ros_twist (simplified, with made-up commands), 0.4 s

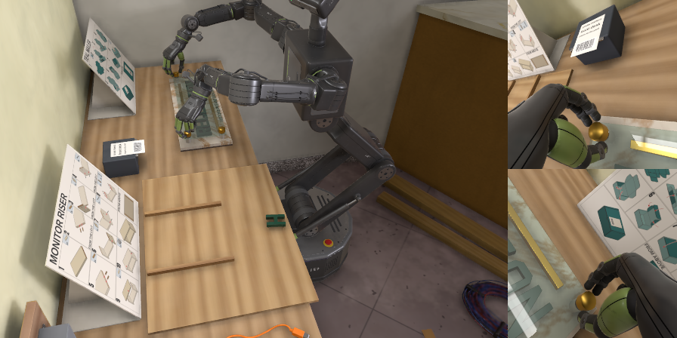R 521 -411 67, -1 0 -100, 90 44 -1, 30, tips 15 25 124, 23 69 125, 6 69 126, -10 40 66, -22 39 59. L 513 63 66, 1 -1 -100, -80 -60 0, 29, tips 15 -25 124, 24 -69 125, 6 -69 125, -10 -40 66, -21 -39 59. Base. Camera 559 1370 984, -17 -74 -65, -98 21 1

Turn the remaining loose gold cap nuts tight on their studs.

right_twist: {linear: {x: 0.001, y: -0.001, z: -0.001}, angular: {x: 0.00, y: 0.01, z: 1.70}}
right_gripper: {position: 0.030}
right_thumb: {thumb_x: 0.000, thumb_y: 0.000, thumb_z: 0.000}
right_index: {index_x: 0.000, index_y: 0.000, index_z: 0.000}
right_middle: {middle_x: 0.000, middle_y: 0.000, middle_z: 0.000}
right_ring: {ring_x: 0.000, ring_y: 0.000, ring_z: 0.000}
right_little: {little_x: 0.000, little_y: 0.000, little_z: 0.000}
left_twist: {linear: {x: 0.002, y: -0.001, z: 0.000}, angular: {x: -0.01, y: 0.00, z: 1.70}}
left_gripper: {position: 0.030}
left_thumb: {thumb_x: 0.000, thumb_y: 0.000, thumb_z: 0.000}
left_index: {index_x: 0.000, index_y: 0.000, index_z: 0.000}
left_middle: {middle_x: 0.000, middle_y: 0.000, middle_z: 0.000}
left_ring: {ring_x: 0.000, ring_y: 0.000, ring_z: 0.000}
left_little: {little_x: 0.000, little_y: 0.000, little_z: 0.000}
cmd_vel: {linear: {x: 0.000, y: 0.000}, angular: {z: 0.000}}
